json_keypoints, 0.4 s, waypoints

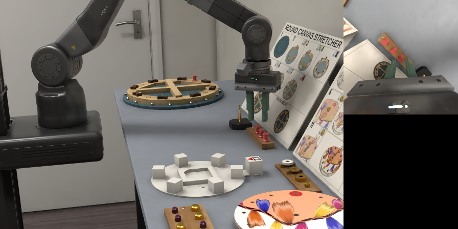R 581 -259 62, 0 0 -100, -81 58 0, 26. Base. Camera 161 -1666 488, 13 95 -27, 99 -15 -5
{"arm": {"points": [581.2, -259.0, 182.2, 600.2, -272.3, 62.2, 562.6, -245.3, 62.2]}, "base": [0.0, 0.0, 0.000]}

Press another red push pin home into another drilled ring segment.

{"arm": {"points": [581.5, -258.4, 157.2, 600.5, -271.9, 37.3, 563.0, -244.8, 37.2]}, "base": [-0.1, 0.0, 0.000]}
